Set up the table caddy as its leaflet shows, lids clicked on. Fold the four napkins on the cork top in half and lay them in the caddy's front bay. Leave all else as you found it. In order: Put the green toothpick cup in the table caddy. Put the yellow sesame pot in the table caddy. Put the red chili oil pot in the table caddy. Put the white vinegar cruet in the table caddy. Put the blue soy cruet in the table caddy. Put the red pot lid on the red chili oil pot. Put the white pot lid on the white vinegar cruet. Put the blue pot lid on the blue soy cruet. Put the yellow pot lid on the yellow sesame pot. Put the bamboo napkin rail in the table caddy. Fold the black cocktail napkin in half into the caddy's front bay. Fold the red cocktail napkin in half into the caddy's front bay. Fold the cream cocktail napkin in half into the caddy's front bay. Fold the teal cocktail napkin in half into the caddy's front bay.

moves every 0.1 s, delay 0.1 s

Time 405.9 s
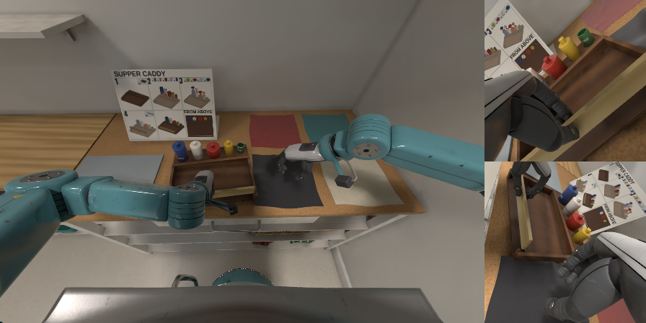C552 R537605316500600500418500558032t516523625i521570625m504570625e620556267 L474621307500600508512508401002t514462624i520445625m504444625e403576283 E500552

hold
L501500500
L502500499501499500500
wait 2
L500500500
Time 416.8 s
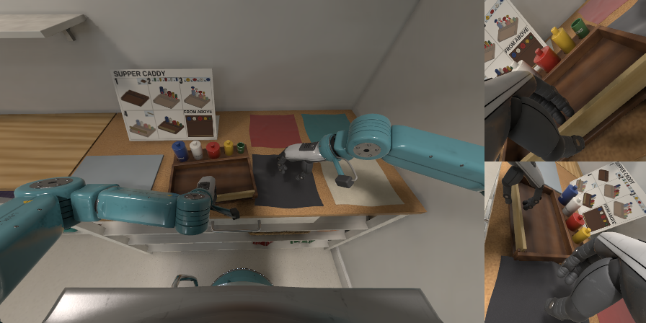C552 R537605316500600500418500558032t516523625i521570625m504570625e620556267 L474629307499600509514509401030t515476624i521431626m504431625e404580281 E500552

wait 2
L500498500
L500494500
L500489500
L500485500e500492505
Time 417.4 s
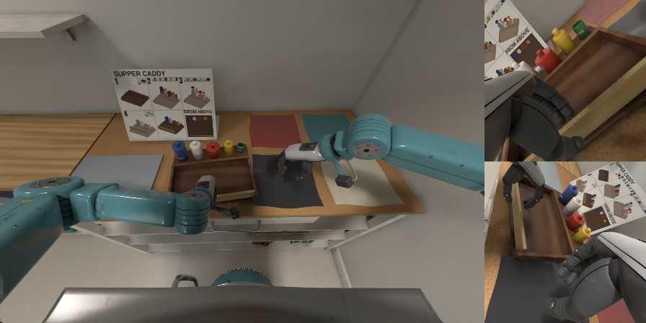C552 R537605316500600500418500558032t516523625i521570625m504570625e620556267 L474627307499600509514509401030t515476624i521431626m504431625e404579281 E500552

L501481501e502490507
L503478503e503491508
L505477504e505492509
L505478505
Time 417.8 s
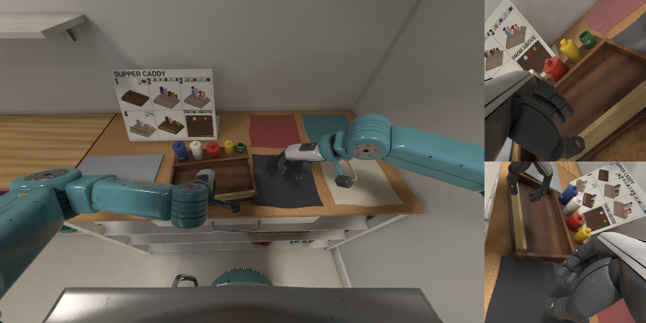C552 R537605316500600500418500558032t516523625i521570625m504570625e620556267 L475619308500600509514509401030t515476624i521431626m504431625e405576284 E500552

L505481505
L504486504
L503490503
L502494502
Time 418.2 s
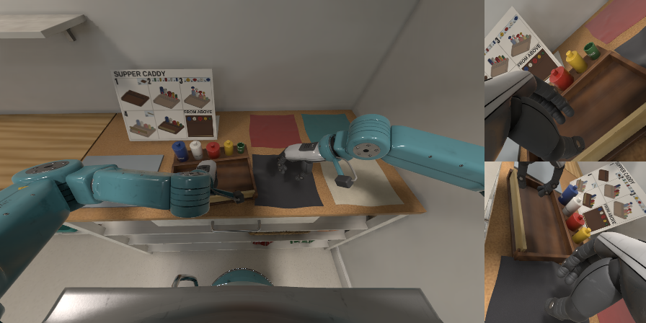C552 R537605316500600500418500558032t516523625i521570625m504570625e620556267 L477612310499600509514509401030t515476624i521431626m504431625e407573287 E500552

L501497501
hold
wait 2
R502501501500502500500t500495500i500505500m500505500 L502501501500501500500t500506500i500494500m500494500
R504502503500504500500t500491500i500509500m500509500 L506501503t500510500i500490500m500490500
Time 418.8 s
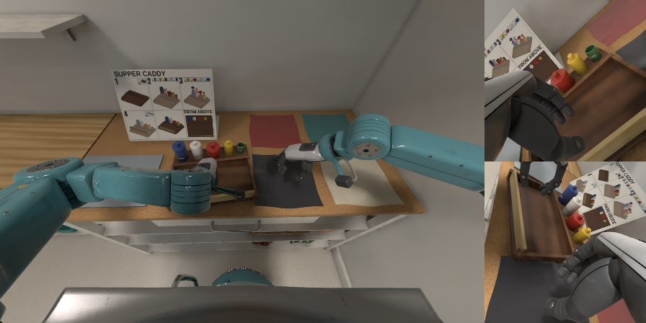C552 R537605316500600500418500558032t516523625i521570625m504570625e620556267 L477611310499600509514509401030t515476624i521431626m504431625e408573288 E500552

R507503505500506500500 L510501506500502500500
R510504507500508500500 L514502509499503500500
R513505508500510500500 L518503511499504500500
R515506510500512500500 L522503513499505500500e516497509
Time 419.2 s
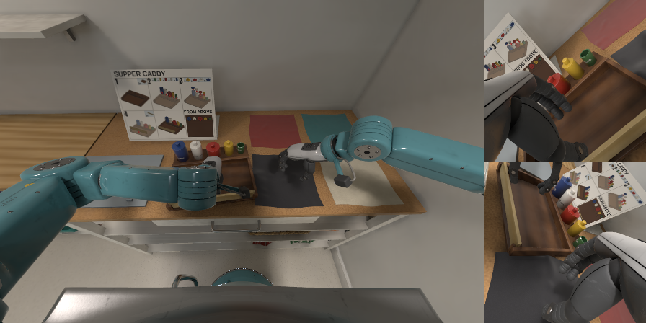C552 R541607318500600500425500566049t515515625i521579625m504579626e622557265 L482612313499600508510508401049t515485624i522421626m504421625e413573290 E500552

R517507511501514500500 L525503515499505500500e519496509
R518507512501516500500 L527503516499505500500e520497508
R519507513500516500500 L527503516499506500500e521498507
R519508513500516500500 L527504517499506500500e520498507
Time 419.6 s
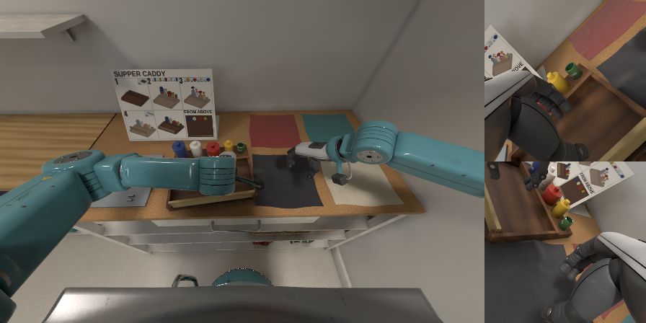C552 R547609322500600501438499579050t515515625i521579625m504579626e623557263 L491613319499600506504506400050t515486624i522421626m504421625e419572292 E500552

R519508513500516500500 L528504517499506499500e521498506
R519507512500516500500 L528503516499506499500e521497505
R518507512501516500500 L527503516499505500500
R518508512501516500500 L527504516499505500500
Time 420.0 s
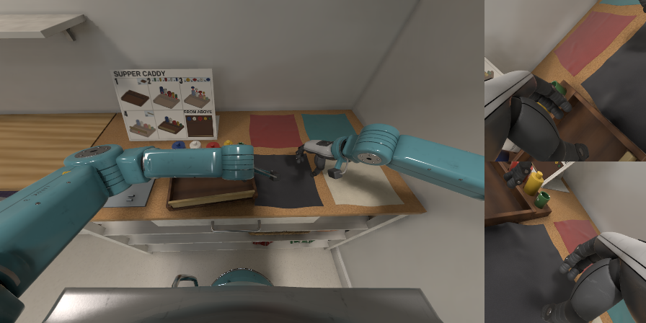C552 R556613328500600500461500592050t515515625i521579625m504579626e623558261 L505615327500600504494504400050t515486624i522421626m504421625e431570296 E500552

R515509510500516500500 L526508516499506499500
R513510509500515500500 L524512515499507499500
R512517508501511500500 L518520511
R511525507501507500500 L512527506
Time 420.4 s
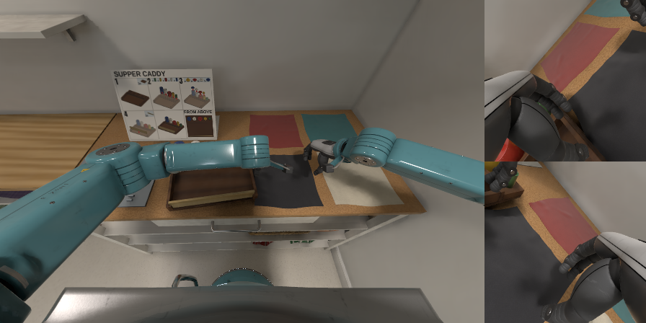C552 R562616332500600501481499598050t515515625i521579625m504579626e623560261 L514618332500600502486502401050t515486624i522421626m504421625e438571296 E500552

R508529505 L505528502e506510495
R503530502 L501526501e502508496
R500526501500500500500 L500521500
R500521500 L500517500
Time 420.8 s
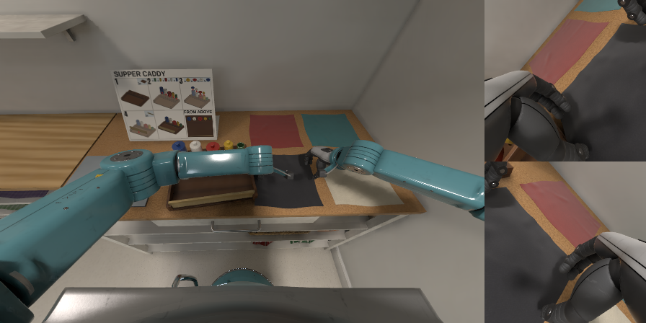C552 R565628334500600501487499599050t515515625i521579625m504579626e621565260 L517629334500600502485502401050t515486624i522421626m504421625e441574294 E500552

R500514500 L500512500
R500509499 L500508499
R500504500
hold
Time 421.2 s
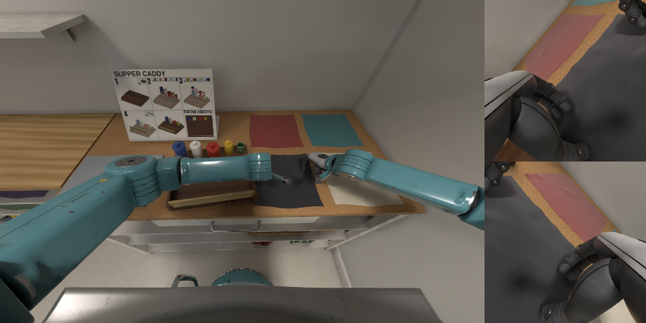C552 R565634334500600501487499599050t515515625i521579625m504579626e620568260 L518634334500600502485502401050t515486624i522421626m504421625e442577293 E500552

hold
hold
R500503500 L500503501
R500506500 L500506501
R500507500 L500507501
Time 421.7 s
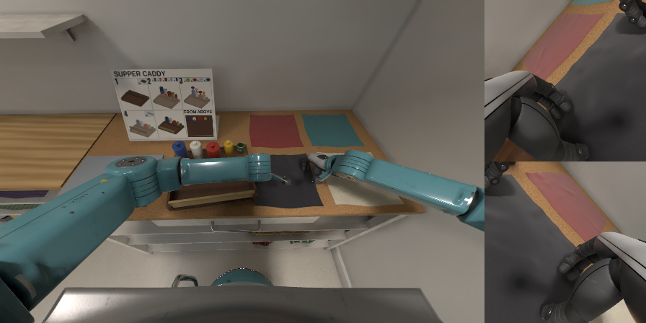C552 R565635334500600501487499599050t515515625i521579625m504579626e620569260 L517635334500600502485502401050t515486624i522421626m504421625e442577292 E500552

R500505500 L500505500
hold
L500501500t501500501
R500501500
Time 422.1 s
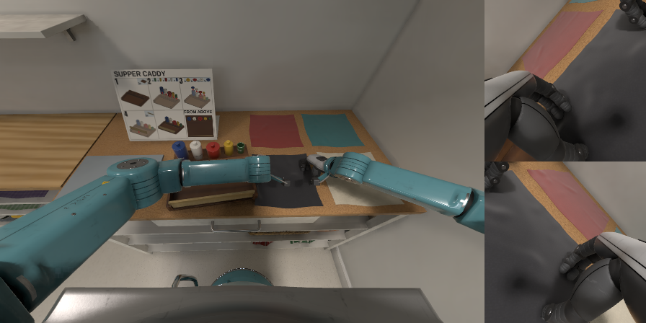C552 R565637334500600501487499599050t515514625i521579625m504579626e620569260 L517637334501600502485502401050t514486624i522421626m504421625e442578292 E500552

hold
Lt502500500
Rt500507500i500495500m500495500 Lt501495500i500505500m500505500
hold
Ri500495500m500495500 Lt501495500i500506500m500505500
Rt500506500i500495500m500495500 Lt501495500i500506500m500505500
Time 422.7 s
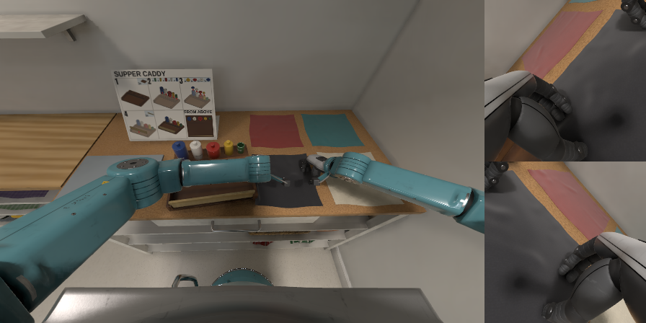C552 R565637334500600501487499599043t515517625i521575625m504575626e620569261 L517637334500600502485502401043t514483625i522425626m504425625e442578292 E500552

Rt500506500i500495500m500495500 Li500506500m500505500
Rt500501500i500495500m500495500 Lt501495500i500506500m500505500
Rt500501499i500495500m500495500 Lt501494500i500506500m500505500
Ri500495500m500495500 Lt502494500i500506500m500505500
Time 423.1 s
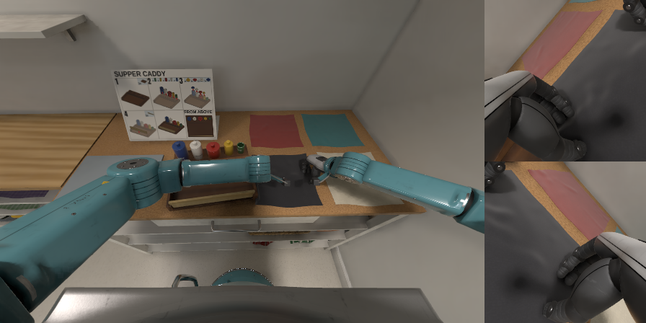C552 R565637334500600501487499599037t515518625i521569625m504569626e620569261 L518637334500600502485502401035t513481625i521432626m504431625e442578292 E500552

Ri500495500m500494500 Lt502493500i500506500m500505500
Ri500495500m500494500 Lt502492500i500506500m500505500
Ri500495500m500494500 Lt502496499i500506500m500505500
Ri500495500m500494500 Li500506500m500505500
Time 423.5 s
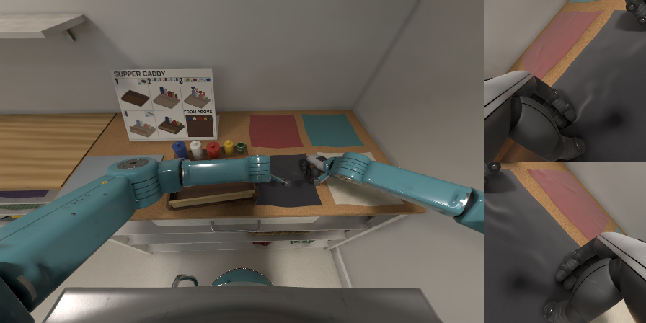C552 R565637334500600501487499599030t515518624i521563626m504563626e620569261 L518637334500600502485502401025t514478625i522440626m504437625e442578292 E500552

Ri500494500m500494500 Li500507500m500505500
Ri500494500m500494499 Li500507500m500505500
Ri500494500m500494499 Li500507499m500505500
Ri500494499m500494499 Li500507498m500505500
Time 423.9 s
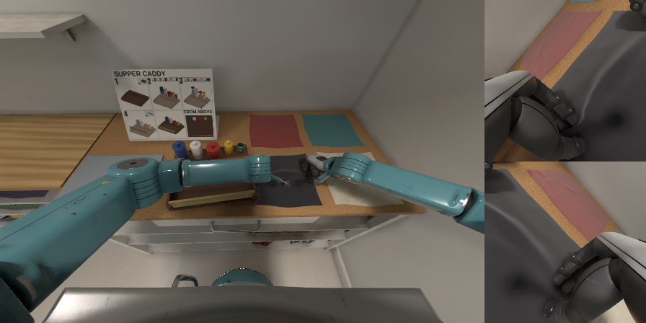C552 R565637335500600501487499599022t515519624i521556626m504555625e620569260 L518637334501600502485502401017t515478624i522448626m504444626e442578292 E500552

Ri500493499m500495500 Lm500506500
Ri500494499m500495500 Lm500506500
Ri500496499m500495500 Lm500506500
Rt500509499i499497499m500498499 Lt501491499i499502500m500502499
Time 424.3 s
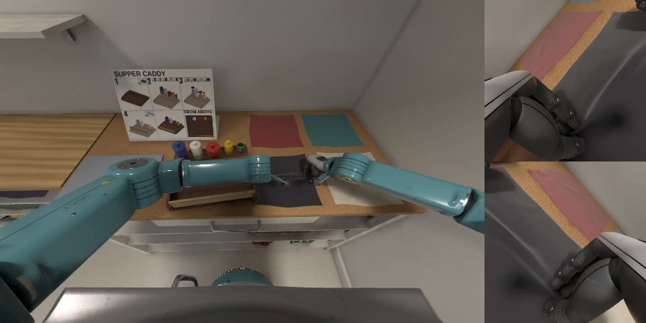C552 R565637334500600501487499599015t515519624i522549625m504550625e620569260 L518637334501600502485502401011t515477624i522453625m504449626e442578292 E500552

Rt502523495i498489495m500495496 Lt502477494i498510495m501506496
Rt503535489i497482491m501491494 Lt503465488i497519490m501510494
Rt504533487i498480489m501490494 Lt504466486i497520488m501512494
R500500500t503526489i498482490m500492497
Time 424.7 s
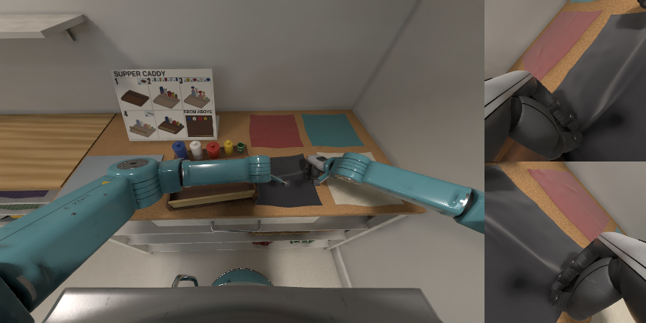C552 R565637334500600501487499599000t515536621i521544623m506543621e620569260 L518637334501600502485502401000t516468623i521455624m504456623e442578292 E500552

Rt500498503i501503501m498504504 Lt504467486m502509496
Rt501500503i501504502m499507504 Lt504467485m501510495
Rt501502502i500506502m499508503
Rt500505501i500501500m500502501 L500500500t504466484
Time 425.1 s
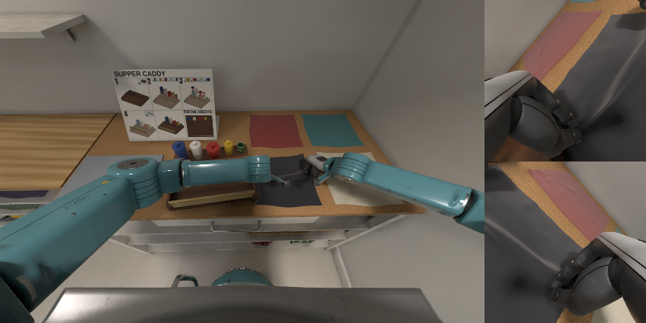C552 R565637334500600501487499599000t515536624i522547625m504547625e620569260 L517637334500600502485502401000t516467623i521454624m504456624e442578292 E500552

Rt500506500i500498499m500498500
Rt500506500
Rt501508500i500498500
Rt501509499
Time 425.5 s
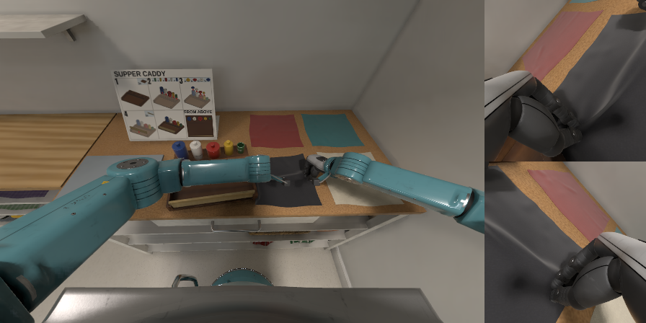C552 R565637334500600501487499599000t514537626i522548625m504547625e620569260 L517637334500600502485502401000t516467623i521453624m504456624e442578292 E500552

Rt501512496i499497499m501497499
R500501501t503525489i498487494m501493496
R500497501t505536481i497479489m501489493
R499494500t505537480i496478488m501488493
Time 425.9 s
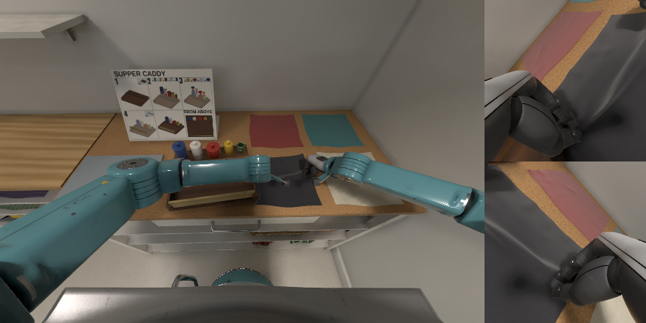C552 R565637334500600501487499599000t515543624i524548625m504546625e620569260 L517637334500600502485502401000t516467623i521453624m504456624e442578292 E500552

R498494500t505534481
R498497500i496478488
hold
Rt502497501i500502500m500504500
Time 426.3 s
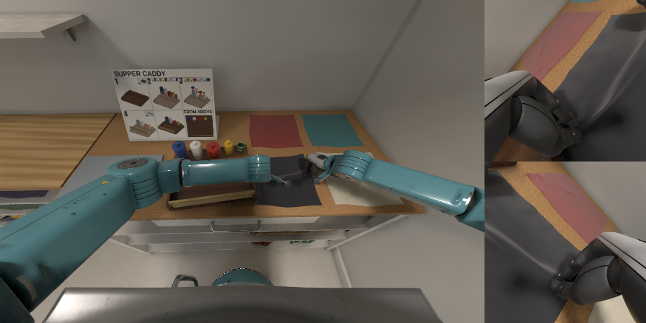C552 R565635334500600501487499599000t513546623i522548625m504546625e620568261 L517637334500600502485502401000t516467623i521453624m504456624e442578292 E500552

hold
Rt502501500i499499500m500502500
R500500500t502517492i498487494m500496497
Rt502514494i499489496m500497498
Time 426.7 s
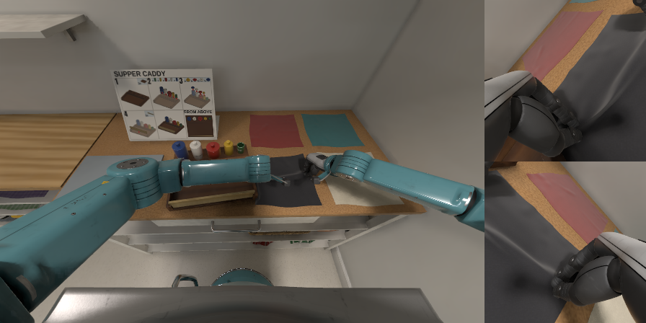C552 R565635334500600501487499599000t514544624i522552626m504549625e620568261 L517637334500600502485502401000t516467623i521453624m504456624e442578292 E500552

Rt501505498i499495498m500500499
Rt501501499i499498499m500502500
Rt500489501i500508501m499512502
Rt500473502i501525502m499524503
Rt500464501i503535502m498531502
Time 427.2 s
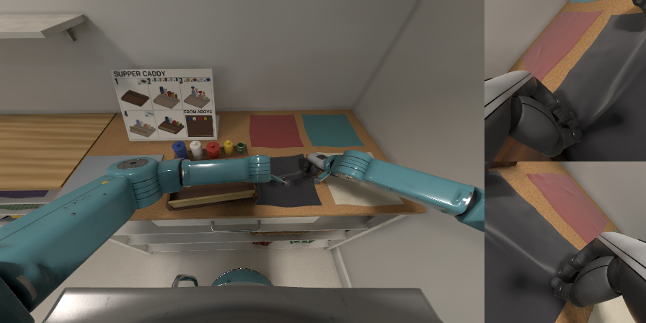C552 R565635334500600501487499599000t514541623i522555626m503556626e620568261 L517637334500600502485502401000t516467623i521453624m504456624e442578292 E500552

Rt500472500i499524500m501521500
Ri498513498m501514499
Rm502506499
Rt501499500i499502499m501503499
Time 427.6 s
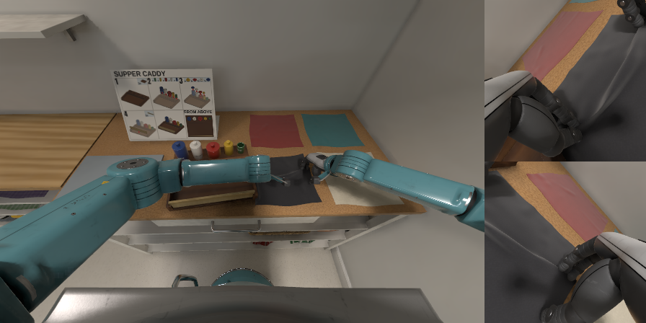C552 R565635334500600501487499599058t514510624i522583627m503582627e620568261 L517637334500600502485502401000t516467623i521453624m504456624e442578292 E500552

Ri500500499
Rt501501500i500499499
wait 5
R500503500
R500506500499500500500
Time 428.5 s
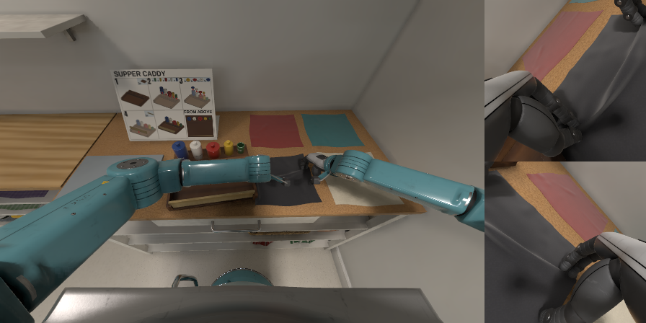C552 R565635334500600501487499599060t515509624i522584625m504585626e620569261 L517637334500600502485502401000t516467623i521453624m504456624e442578292 E500552

R500508500
R500507500
R500505500
hold
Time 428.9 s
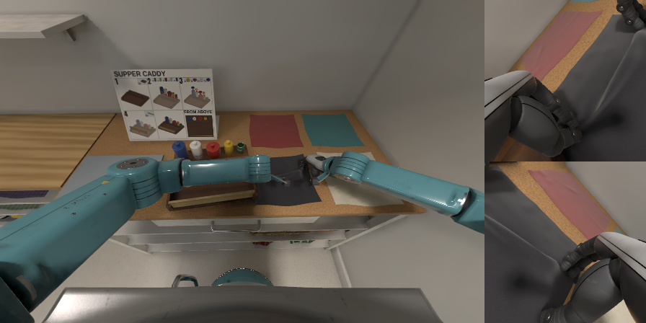C552 R565637335500600501487499599060t515509624i522584625m504584625e619569261 L517637334500600502485502401000t516467623i521453624m504456624e442578292 E500552

R500504499
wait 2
Rt501506500i500494500m500495500
Rt501512500i500488500m500489500
Ri500487500m500488500
Rt500512500i499494500m500489500
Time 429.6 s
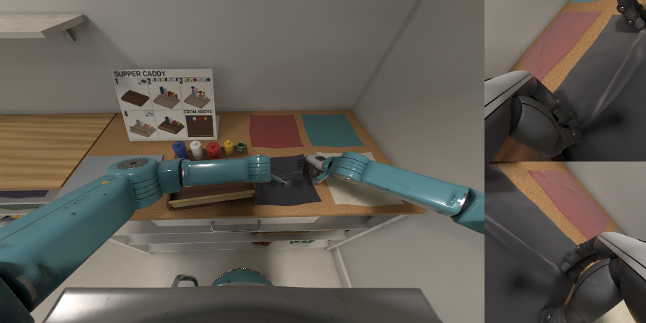C552 R565637335500600501487499599055t515511624i522580625m504582625e619570261 L517637334500600502485502401000t516467623i521453624m504456624e442578292 E500552

Rt500499500i499495500m500495500
Rt501499500i499500500m500499500
Rt501513498i500491498m500497499
Rt503528494i500483496m500493498
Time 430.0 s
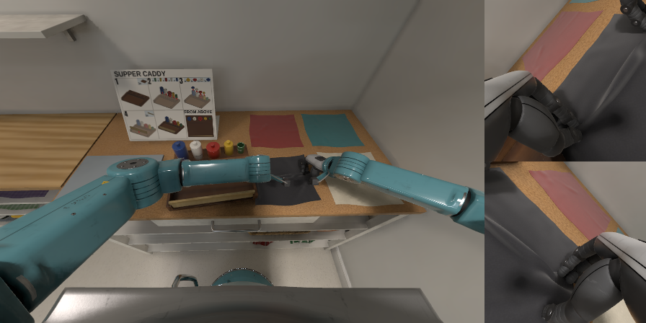C552 R564637335500600501487499599043t515515624i521572625m504572625e619570261 L517637334500600502485502401000t516467623i521453624m504456624e442578292 E500552

Rt504538489i499477493m500489497
Rt503533489i499482494m500489497
R500502500t501512496i500491498m500491499
Rt500501501i500496501m500496501
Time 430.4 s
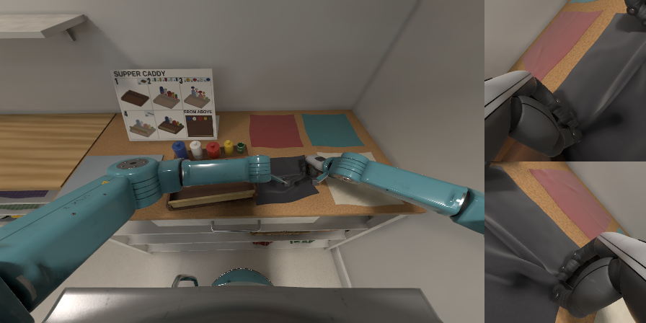C552 R565638334500600500487500599003t517542619i520555621m504563622e619570261 L517637334500600502485502401000t516467623i521453624m504456624e442578292 E500552

Rt499497502i500498501m500499502
Rt499496503m500499502
Rt499495503i500500501
Rt499495502
hold
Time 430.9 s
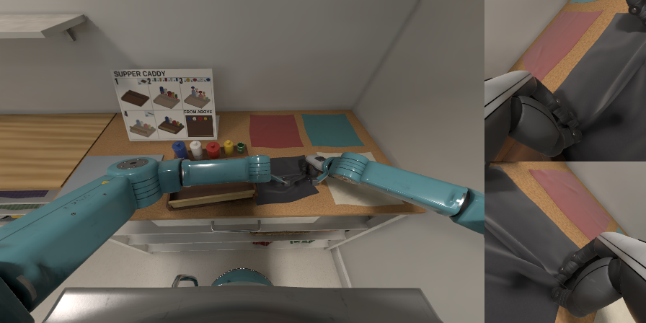C552 R565637335500600501487499599004t516537622i520554624m504558624e619570261 L517637334500600502485502401000t516467623i521453624m504456624e442578292 E500552

Rt500495501i501500501m500500501
Rt500495502i501501501
hold
hold
hold
hold
hold
hold
hold
hold
Ri500501501
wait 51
Rm500499500
hold
hold
hold
hold
hold
hold
hold
hold
hold
hold
hold
hold
hold
hold
hold
hold
hold
hold
hold
hold
hold
hold
hold
hold
hold
hold
hold
hold
hold
hold
hold
hold
hold
hold
hold
hold
hold
hold
hold
hold
R500502498t499496501m500500501
R500501498t499490502i500509502m500508502
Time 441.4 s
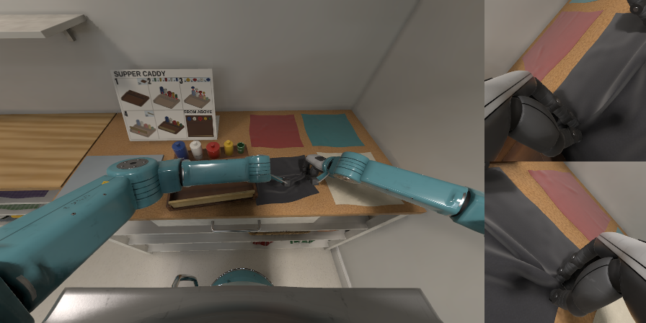C552 R565637335500600501487499599005t516536623i521554625m504557625e619570261 L517637334500600502485502401000t516467623i521453624m504456624e442578292 E500552

R500501499t499481501i500522501m500519501
Rt500477500i500527500m500523500
Rt500479500i500525499m500519500
Rt500483499i500519498m500517499
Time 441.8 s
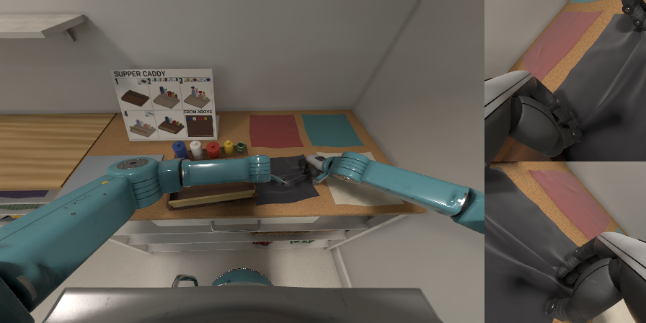C552 R564637334500600501487499599043t515517624i521575626m504576625e619570261 L517637334500600502485502401000t516467623i521453624m504456624e442578292 E500552

Rt500488499i500513498m500513499
Ri500504500m500511499
Ri500499501
Rt501505501i500494501m500500501
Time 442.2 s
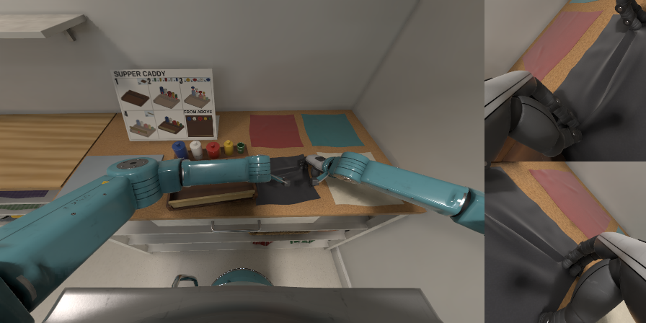C552 R565637334500600500487500599069t515504623i521589624m504588624e619570261 L517637334500600502485502401000t516467623i521453624m504456624e442578292 E500552

Rt501516500i500489500m500494501
Rt501527498i500483499m500490500
Rt502528497i499484499m500489500
Rt501518497m500490499
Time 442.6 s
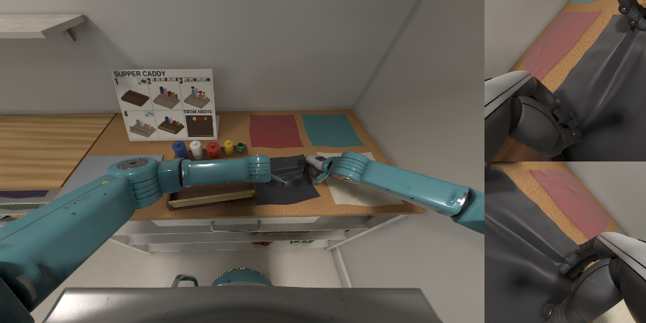C552 R565637334500600500487499599035t516526623i521572624m504580624e619570261 L517637334500600502485502401000t516467623i521453624m504456624e442578292 E500552

Rt500505500i500495500m500492500
Rt499482503i501511501m500502501
Rt499477503i501516501m500510501
Rt499480502m500512501
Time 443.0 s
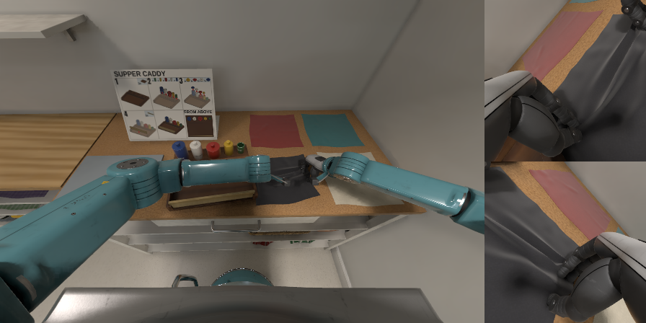C552 R564637334500600501487499599035t516525624i521574625m504576625e619570261 L517637334500600502485502401000t516467623i521453624m504456624e442578292 E500552

Rt499484500i500507500m500510500
Rt499488499m500507500
Rt500490499
hold
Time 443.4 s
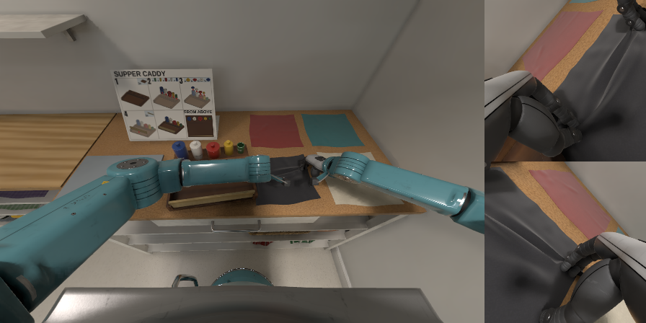C552 R564637334500600501487499599065t515506624i521584625m504586625e619570261 L517637334500600502485502401000t516467623i521453624m504456624e442578292 E500552

Rt500501500m500502501
Rt500505501
hold
Rm500501501
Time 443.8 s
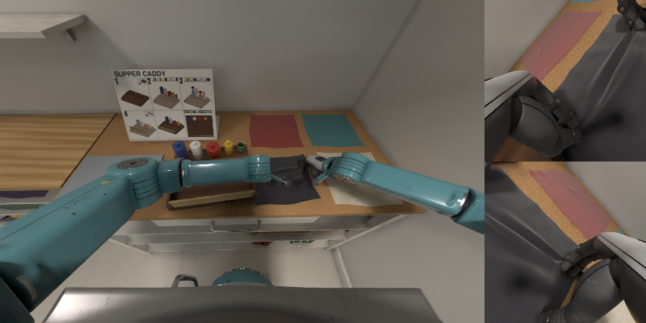C552 R564637334500600501487499599064t515507624i521584625m504586625e619570261 L517637334500600502485502401000t516467623i521453624m504456624e442578292 E500552

Rt500503500
hold
Rt500503500m499500501
hold
hold
Rt500501500
Rt500499500m500499500
Rm500499500
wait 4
Rm500499500
hold
hold
R501502498
R501502495i500501501m500499500
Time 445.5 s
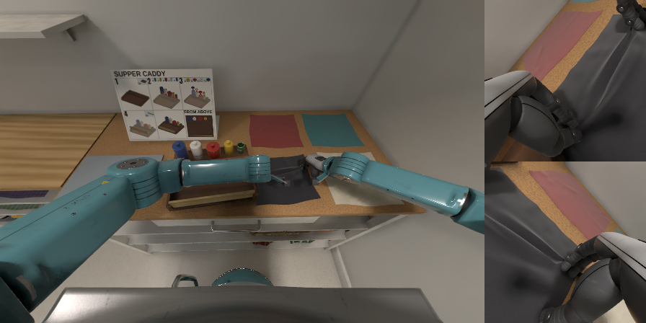C552 R564637334500600501487499599060t515510624i521584625m504585626e619570261 L517637334500600502485502401000t516467623i521453624m504456624e442578292 E500552

R501502493t500499500i500501500m500498499
R501502493
R501502493t500498500
R501502493
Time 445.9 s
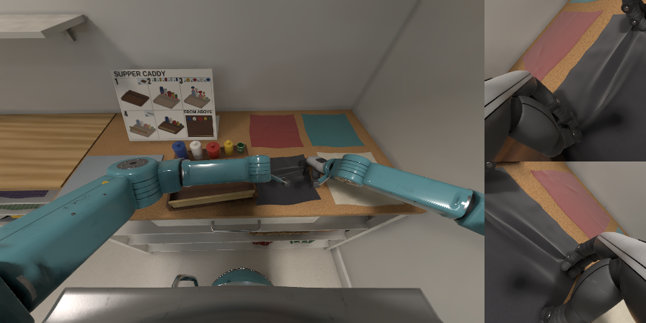C552 R565637332500600501487499599058t515512624i521585625m504584625e620569259 L517637334500600502485502401000t516467623i521453624m504456624e442578292 E500552

R501502493t500496500m500501501
R501502493t500495500
R501502493
R501502492m500499500
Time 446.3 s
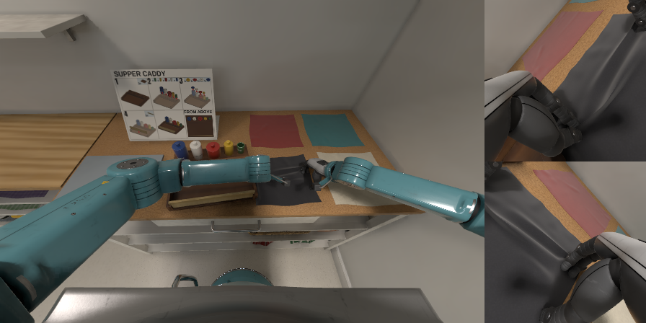C552 R565637330500600501487499599061t515509624i521585625m504586625e621569258 L517637334500600502485502401000t516467623i521453624m504456624e442578292 E500552

R501499494
R501496497m500496500
R500495499t500501500
Rt500502500m500499500
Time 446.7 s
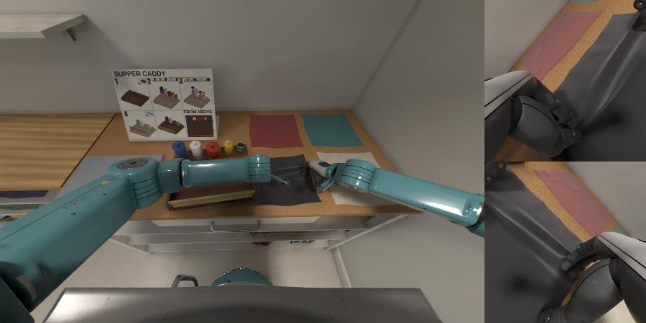C552 R565636328500600501487499599062t515507624i521585625m504584625e622568257 L517637334500600502485502401000t516467623i521453624m504456624e442578292 E500552

R500499501
Rm500501500
hold
hold
hold
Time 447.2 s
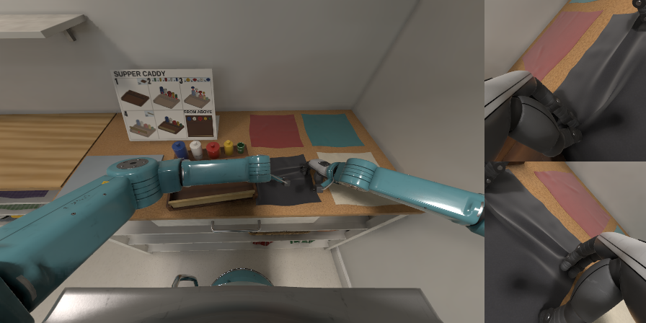C552 R565636328500600500487499599061t515509624i521585625m504584625e622568257 L517637334500600502485502401000t516467623i521453624m504456624e442578292 E500552

R500499501i500499500m500499500
R499496506t500505500i500495500m500495500
R498493511
R498495516t500505500i500495500m500495500
R498498518t500504500i500495500m500496500
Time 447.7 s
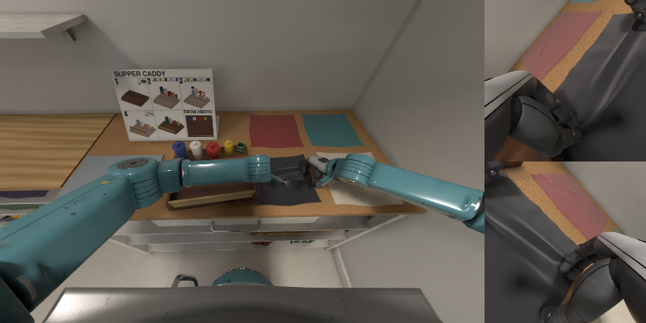C552 R564634331500600500487499599053t515513624i521580625m504580626e621568258 L517637334500600502485502401000t516467623i521453624m504456624e442578292 E500552

R498500513t500504500
Rt500506499i500496499m500497499
R500500500t500501500i500499500m500499500
Rt500504500i500497500m500498500
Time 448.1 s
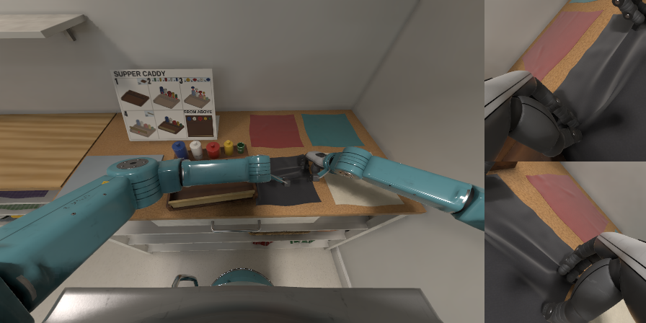C552 R564633335500600500487499599043t515518624i521575625m504576625e619569261 L517637334500600502485502401000t516467623i521453624m504456624e442578292 E500552

Rt500499500i500501500m500501500
Rt500499500i500501500
Rm500501500
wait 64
R499502505
R498504510
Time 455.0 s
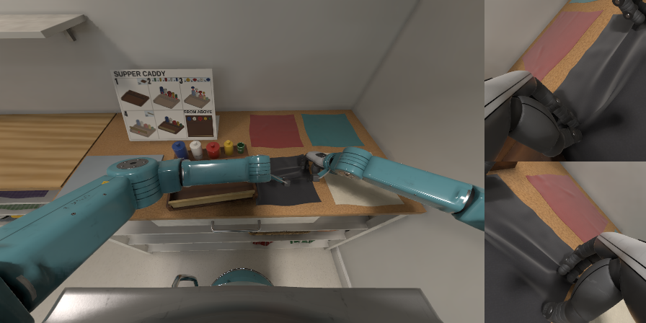C552 R564634335500600500487499599044t515517624i521576625m504577625e619569262 L517637334500600502485502401000t516467623i521453624m504456624e442578292 E500552

R498506508
R499507503
R500507500
R501507500
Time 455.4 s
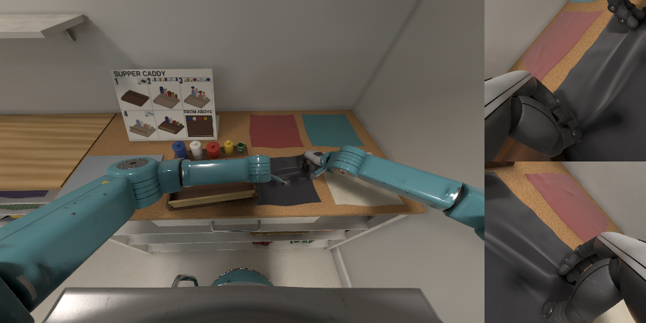C552 R563636338500600501487499599044t515517624i521576625m504576625e617571263 L517637334500600502485502401000t516467623i521453624m504456624e442578292 E500552

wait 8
Rt500501500
hold
Rt500501501
hold
Rm500501501
hold
Rt500501500m500500499
